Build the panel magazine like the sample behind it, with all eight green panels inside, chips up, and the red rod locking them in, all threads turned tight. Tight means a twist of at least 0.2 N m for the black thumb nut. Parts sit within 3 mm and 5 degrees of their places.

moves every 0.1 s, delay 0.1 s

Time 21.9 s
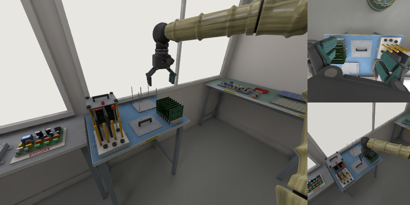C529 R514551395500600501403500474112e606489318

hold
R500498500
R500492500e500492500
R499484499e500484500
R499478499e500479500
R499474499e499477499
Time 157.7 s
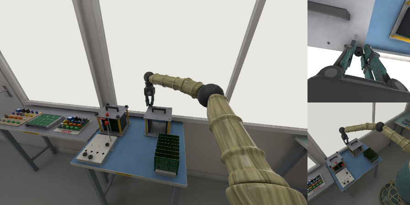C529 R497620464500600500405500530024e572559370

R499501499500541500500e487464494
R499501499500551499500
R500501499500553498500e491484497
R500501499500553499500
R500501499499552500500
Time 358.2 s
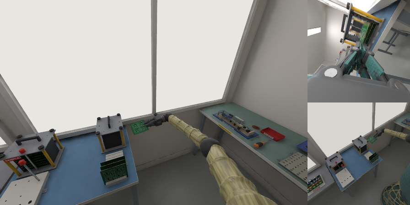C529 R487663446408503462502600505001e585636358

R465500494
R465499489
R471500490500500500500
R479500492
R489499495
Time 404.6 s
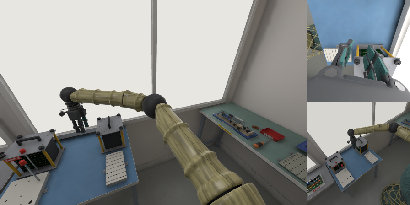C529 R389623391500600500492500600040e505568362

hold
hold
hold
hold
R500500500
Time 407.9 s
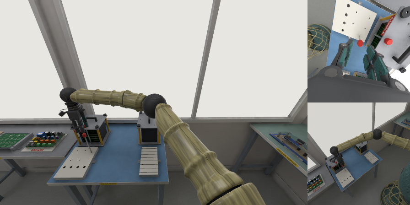C529 R388623391500600500492500600040e505568362

R500499500
hold
hold
hold
hold
R500500500
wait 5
R501500500
hold
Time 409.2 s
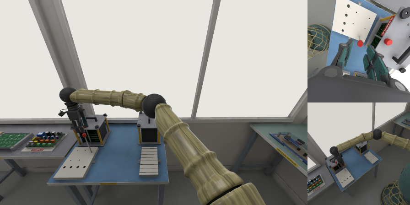C529 R388623391500600500492500600040e505568362

hold
hold
R497508501500500499500
R494517502499500498500
R494523501499500498500
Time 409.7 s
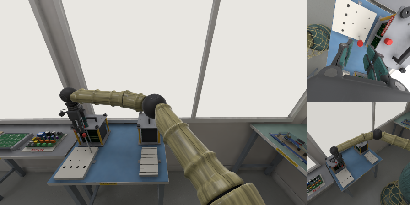C529 R388625392500600500492500600040e504569362

R497524501
R499522500
R500517500
R500510499
hold
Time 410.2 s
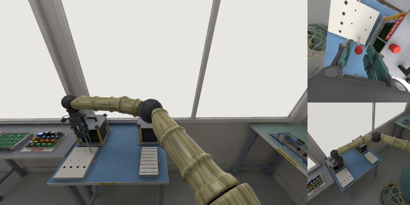C529 R386636392502600499492501600040e501575361

R500500500
R500499500500500500460
hold
hold
hold
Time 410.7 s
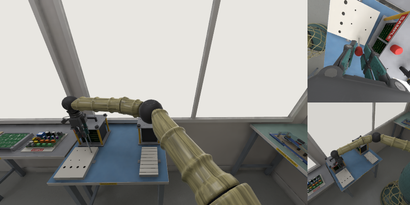C529 R386637392502600499492501600019e501575361

hold
hold
R500491500
R500479500
R500463500
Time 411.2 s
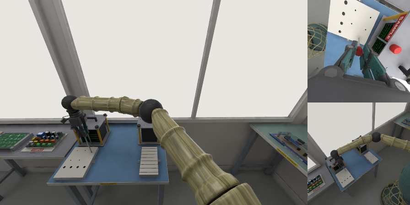C529 R387635392502600499492501600019e501575361

R500451499
R500442500
R500438500
R500437500
R501438500
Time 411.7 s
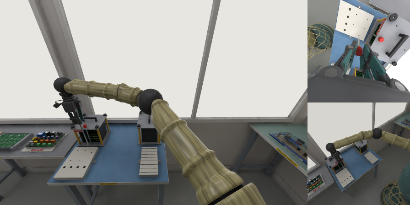C529 R386606392502600499492501600019e501561359

R505441502500504499500
R512448505500509499500
R528465511501520500500
R543483516501530500500e543491516
R553493521500536500500
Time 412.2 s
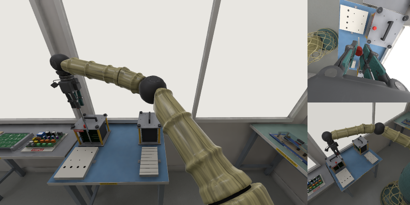C529 R395581395502600500513500599019e504546357

R555497522500539500500
R555498520500540500500
R554498519500539500500
R555498520500539500500
R555498521500539500500
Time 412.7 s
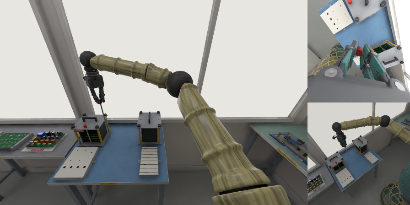C529 R424579406501600499575500566019e532543365

R555498521500539500500e549497504
R555497521500539499500e547499502
R555497520501539499500
R554497520501539499500
R553497520500539500500
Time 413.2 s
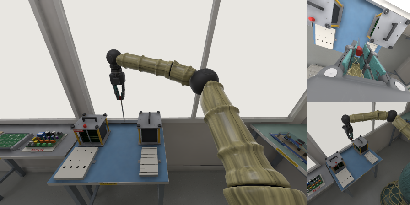C529 R454578416500600500600500499019e559541366

R553497520500539500500
R554497521500539499500
R554497520500539499500e537498493
R554497520501539499500e536499492
R554497520501538499500e534498491
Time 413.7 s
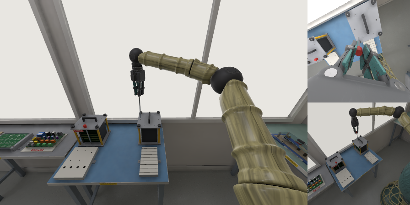C529 R483577427500600500574500432019e580538363

R554497520500538500500e533498490
R552498519500538500500e529499491
R544502516501532499500e524500492
R533507513501525499500e518503495
R518517507500515499500
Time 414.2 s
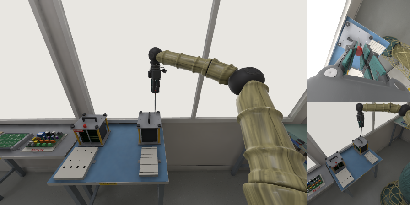C529 R509577437500600501518501402019e597538358

R508524502
R501524500500501500500
R500518500
R499510499
R499503499
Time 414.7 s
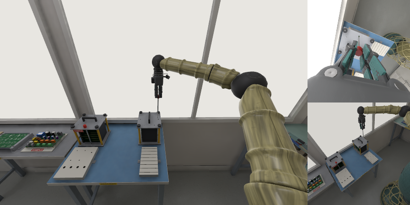C529 R513588438501600501508501400019e601542358

hold
hold
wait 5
R502503499
R504507499
R503508500
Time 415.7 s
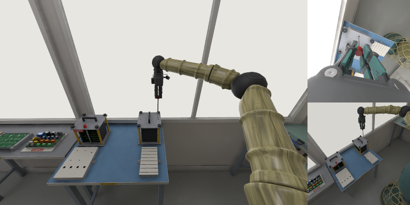C529 R514589438501600501508501400019e602543358

R501505500
R499504499
R499504499
hold
hold
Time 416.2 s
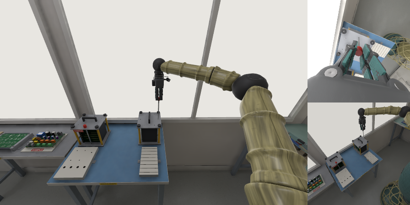C529 R514593438501600501508501400019e603544358

hold
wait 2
R499499499
R498499499
hold
hold
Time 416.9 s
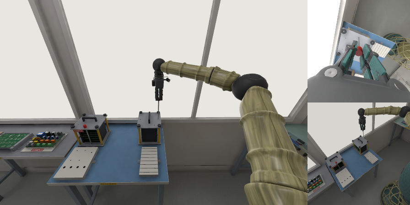C529 R514593438501600501508501400019e603544358

hold
R500507499
R500516499
R500527499
R499535499
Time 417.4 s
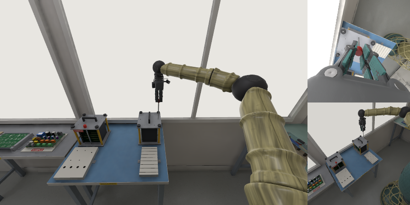C529 R514597438500600501508501400019e603545358

R499540499e504519504
R500539500e503519504
R500538500e503517503
R500536499e502516503
R500528499
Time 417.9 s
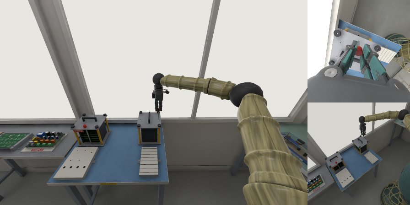C529 R514618438501600501508501400019e605554360

R500518499
R499508499
hold
hold
hold
hold
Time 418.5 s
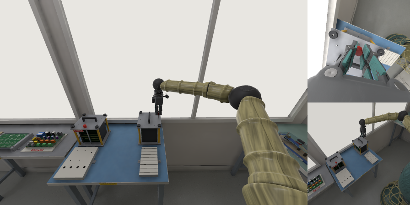C529 R514625438501600501508501400019e605558360

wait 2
R499507499
R499515499
R499519499
R499516499
R499510499
hold
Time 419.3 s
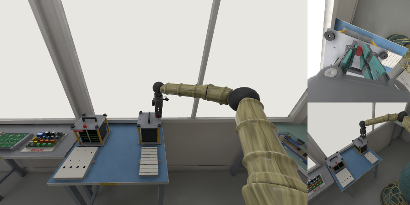C529 R514632438501600501508501400019e605560361

hold
hold
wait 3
R499498499499500501500
R500498499499500502500
hold
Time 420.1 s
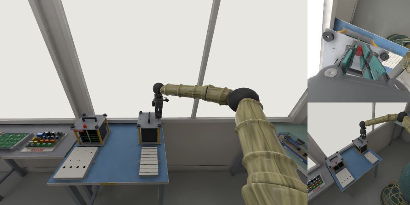C529 R514633438500600500508500400019e605561361

hold
R499499499
hold
hold
hold
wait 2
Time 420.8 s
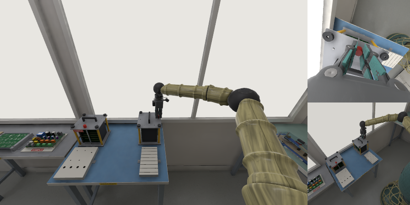C529 R514633438499600500508500400019e606561361

R499501499
R499503499
R499504499499500501500
R499504499
R499504499
R499504499
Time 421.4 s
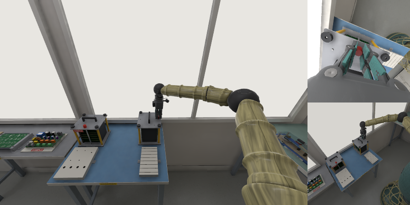C529 R514635439498600500508500400019e606562361

hold
hold
R499500499500500500500
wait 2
R499501499
R499503499
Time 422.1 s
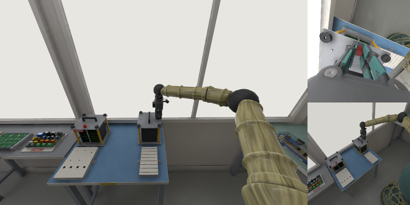C529 R514636439499600500508500400019e605562361

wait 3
R499501499
hold
R499501499
hold
hold
R499501499500500500516
hold
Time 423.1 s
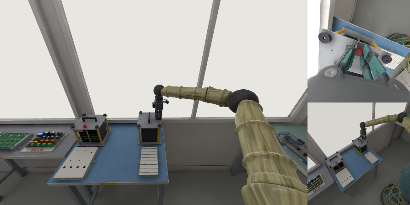C529 R514637439498600500508500400019e605563361

hold
hold
R500495500
R500487500
R500477499
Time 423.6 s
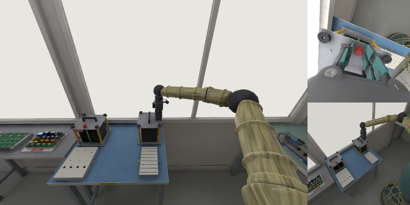C529 R514637438498600500508500400035e605563361

R500467497
R499461491e505486495
R499460481e511486492
R500463469500500500540
R500467458500500500540
